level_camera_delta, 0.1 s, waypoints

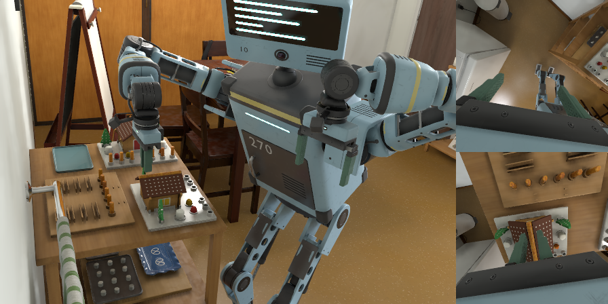R -182 602 1122, 0 100 1, -45 -1 89, 21. L 247 450 882, 0 100 0, -70 0 72, 110. Base. Camera 740, 4 43 90, 100 -8 0

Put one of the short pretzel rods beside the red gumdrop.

R430513477500488500500 L500500500 B500500500
